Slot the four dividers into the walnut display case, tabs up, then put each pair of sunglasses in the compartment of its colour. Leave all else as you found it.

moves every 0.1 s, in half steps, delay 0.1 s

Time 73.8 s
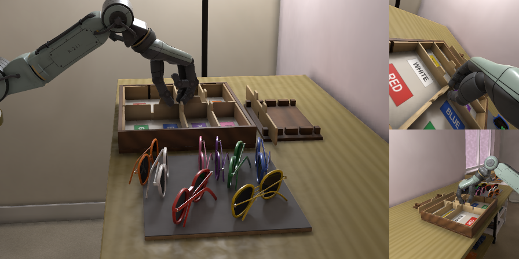C520 R485596575513599495587491548013t520540649i531571650m508572650r486548579e377580557

R498518499
R498520499
R498522499i501503501
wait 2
R497504501i501504501
R500482500
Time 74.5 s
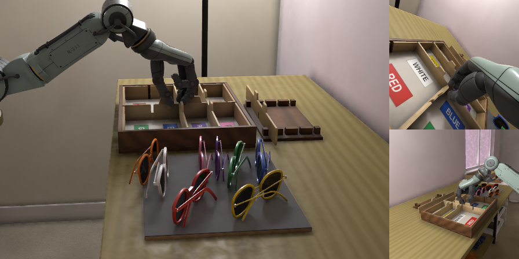C520 R485596575513599495587491548013t520540649i531571650m508572650r486549579e377580557

R514450502499502502500i500503501
R530428504501506503500i499500500
R563452506501514503500i499498499
R594486510504520501500
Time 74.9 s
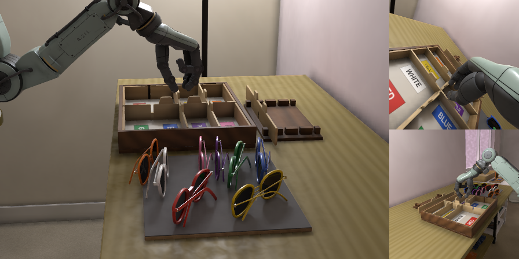C520 R490585576511599495589492545014t520540649i531574651m508572650r486548579e385578558

R608504512506522502500
R608508510506522502500
R606508510506522500500
R606506510507522498500
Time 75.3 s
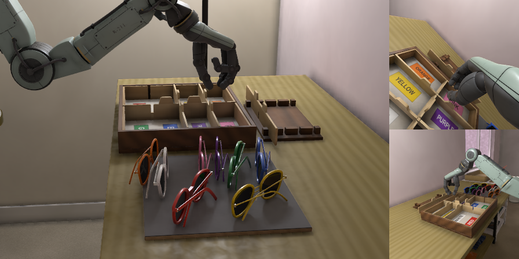C520 R516586578507600498596494527013t520540649i531573650m508572650r486549579e408570561

R602506510505522497500
R596506510504520499500
R572506507503514499500
R547504505503510497500
